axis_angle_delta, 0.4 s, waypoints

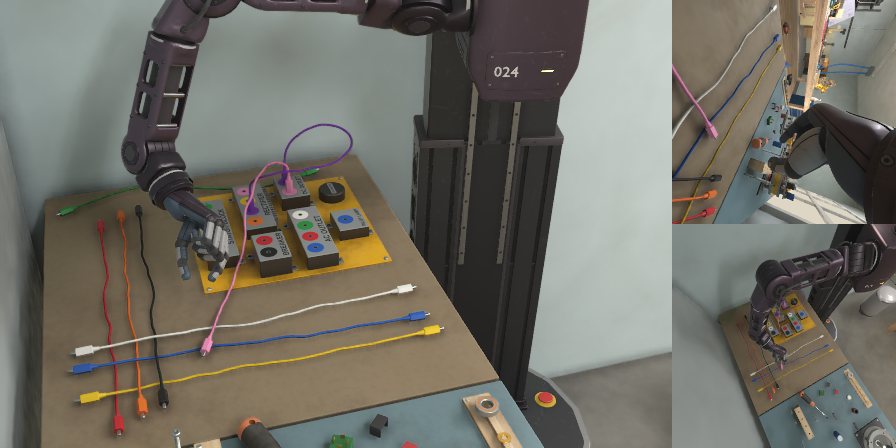R 340 -488 128, 78 -10 -62, 13 99 1, 13, tips 13 21 104, 12 58 105, 6 37 62, -8 33 56, -18 33 50. Base. Camera 1294 -310 829, -84 1 -55, 2 100 -1

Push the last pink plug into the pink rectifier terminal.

position: 0.0 0.0 -7.7; gripper: 1.3; thumb: 0.1 0.0 0.0; index: 0.0 0.0 0.0; middle: 0.0 0.0 0.0; ring: 0.0 0.0 0.0; little: 0.0 0.0 0.0
base: 0.0 0.0 0.0
